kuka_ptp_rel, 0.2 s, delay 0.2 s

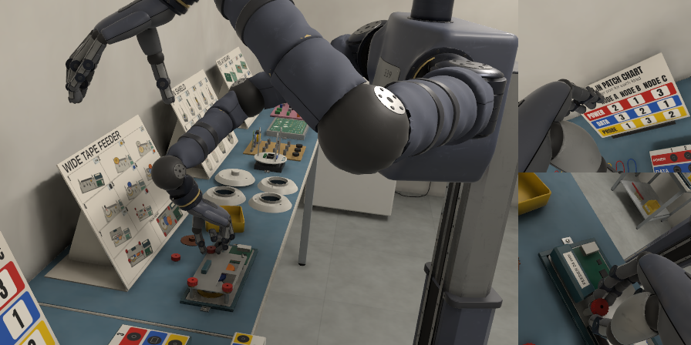R joints 60 27 -92 78 89 -99 -142, 412 -170 50, 0 0 -100, -97 -26 0, 17, tips 15 31 125, 24 64 126, 6 64 125, -10 40 66, -22 39 59. L joints 92 51 -58 103 70 -98 44, 560 254 503, 0 0 -100, -100 0 0, 96, tips 15 12 123, 21 -106 124, 4 -106 125, -13 -107 122, -28 -104 102. Torso joints 861. Base. Camera 475 1068 699, -12 -93 -35, -99 10 7

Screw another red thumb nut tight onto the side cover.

R: PTP_REL {A1 -2.98, A2 4.05, A3 5.01, A4 0.92, A5 3.86, A6 5.70, A7 12.52}
R: GRIP(0.0)
R: SET_thumb({thumb_x 0.8, thumb_y 6.3, thumb_z -1.9})
R: SET_index({index_x 0.1, index_y -3.2, index_z -0.9})
R: SET_middle({middle_x 0.0, middle_y -3.1, middle_z -0.8})
R: SET_ring({ring_x 0.0, ring_y 0.0, ring_z -1.0})
R: SET_little({little_x 0.0, little_y 0.0, little_z -2.0})
L: PTP_REL {A1 0.00, A2 0.09, A3 0.05, A4 0.15, A5 0.05, A6 -0.03, A7 0.06}
